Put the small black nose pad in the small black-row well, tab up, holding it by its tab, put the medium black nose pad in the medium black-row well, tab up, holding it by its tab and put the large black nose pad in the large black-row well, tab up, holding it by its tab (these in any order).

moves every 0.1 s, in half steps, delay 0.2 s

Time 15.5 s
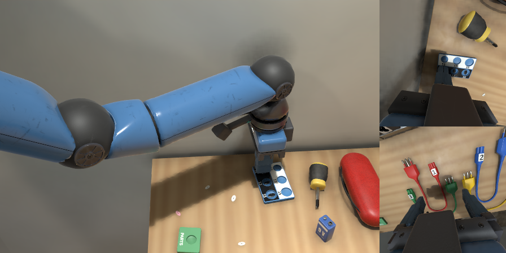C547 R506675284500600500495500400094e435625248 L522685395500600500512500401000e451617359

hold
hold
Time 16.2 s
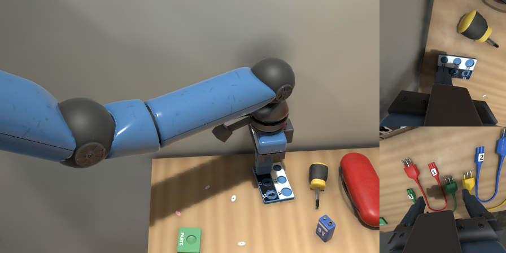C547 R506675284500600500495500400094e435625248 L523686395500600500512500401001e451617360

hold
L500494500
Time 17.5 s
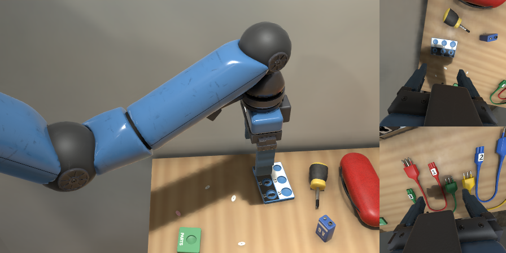C547 R506675284500600500495500400094e435625248 L517662385501600501512501401084e446623354

L500498500
hold
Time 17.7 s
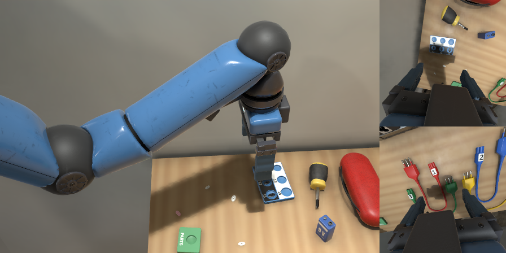C547 R506675284500600500495500400094e435625248 L517661384500600501512501401094e446623353

hold
hold
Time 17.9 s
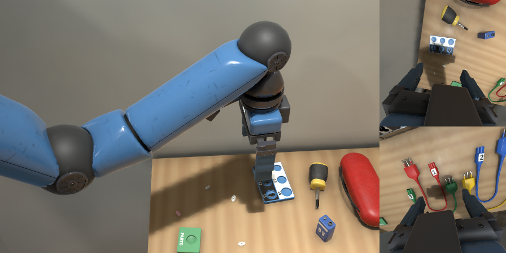C547 R506675284500600500495500400094e435625248 L517661384500600500512500401094e446623353

hold
hold
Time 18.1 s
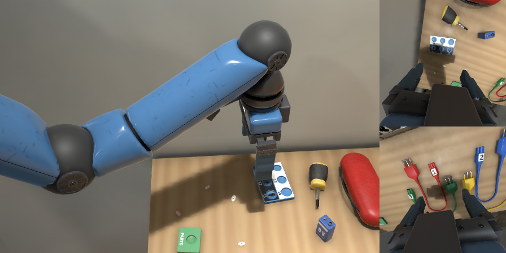C547 R506675284500600500495500400094e435625248 L517661384500600500512500401094e446623353

hold
hold
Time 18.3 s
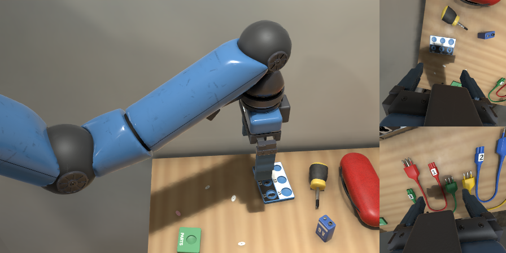C547 R506675284500600500495500400094e435625248 L517661384500600500512500401094e446623353

hold
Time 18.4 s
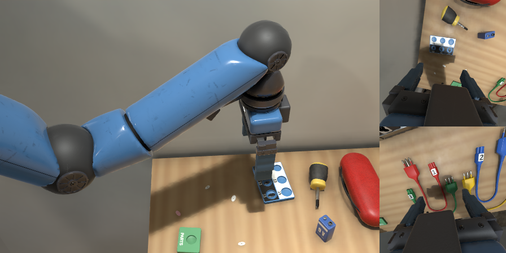C547 R506675284500600500495500400094e435625248 L517661384500600500512500401094e446623353

hold
hold
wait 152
done
